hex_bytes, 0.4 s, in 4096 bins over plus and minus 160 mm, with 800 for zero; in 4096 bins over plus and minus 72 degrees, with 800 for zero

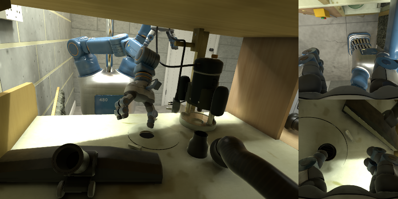R -19 224 498, -8 77 -64, -83 -41 -39, 82, tips 0 -57 117, 15 48 117, -15 48 117. L 55 3 852, 0 100 0, -96 0 -27, 115, tips 0 72 116, 15 -71 117, -15 -71 117. Camera 306, 3 31 95, 100 -9 0

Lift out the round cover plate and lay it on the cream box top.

7EE7D17FB7F97F17FB8D180088A80380079F7F58007937EC800800800800800800000800800800800800800800800800
